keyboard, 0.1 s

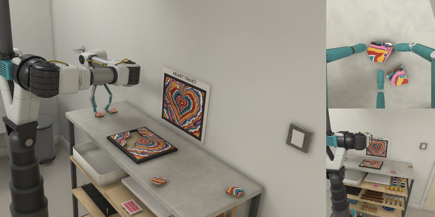R -315 745 1750, 0 100 0, 36 0 93, 62, tips 0 -38 200, 32 19 200, -32 19 200. Base. Camera 792, 2 38 92, 100 -6 0

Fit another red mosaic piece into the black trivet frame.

-
